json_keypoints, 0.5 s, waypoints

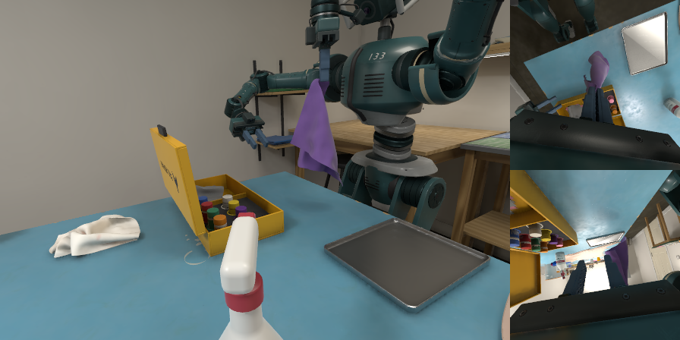R 438 -98 173, -7 85 -52, -100 -9 -1, 33. L 342 101 361, 0 0 -100, 49 87 0, 2. Base. Camera 792 668 338, -38 -88 -29, -91 41 -6
{"right": {"points": [446.2, -200.6, 235.0, 463.9, -95.9, 173.1, 411.2, -100.5, 172.8]}, "left": {"points": [341.8, 101.1, 481.3, 347.0, 110.9, 361.3, 336.2, 91.7, 361.3]}, "base": [0.0, 0.0, 0.000]}

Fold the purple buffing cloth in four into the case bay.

{"right": {"points": [464.7, -154.3, 260.6, 459.1, -41.2, 214.8, 415.3, -53.1, 213.2]}, "left": {"points": [341.8, 101.1, 481.3, 347.7, 112.0, 361.3, 335.6, 90.6, 361.3]}}
